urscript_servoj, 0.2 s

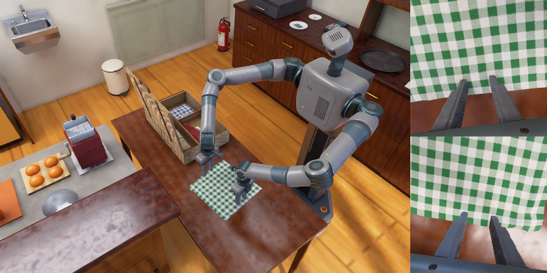R joints 92 27 -119 80 97 -63 132, 685 -192 48, 0 0 -100, 99 17 0, 40. L joints 86 15 -114 82 -90 65 -13, 640 49 19, 0 0 -100, -99 -16 0, 40. Torso joints 787. Base. Camera 1287 671 1403, -39 -58 -71, -82 57 -1
servoj([1.6077, 0.4647, -2.0756, 1.3994, 1.6940, -1.0965, 2.3012]) # right
rq_move(175) # right
servoj([1.5078, 0.2612, -1.9825, 1.4353, -1.5789, 1.1377, -0.2199]) # left
rq_move(176) # left
set_torso([0.787])
set_base([0.000, 0.000, 0.0000])

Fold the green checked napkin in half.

servoj([1.5676, 0.4612, -2.0809, 1.3864, 1.6663, -1.0670, 2.3062]) # right
servoj([1.5063, 0.2602, -1.9808, 1.4259, -1.5756, 1.1389, -0.2288]) # left
set_base([0.000, 0.000, -0.0002])
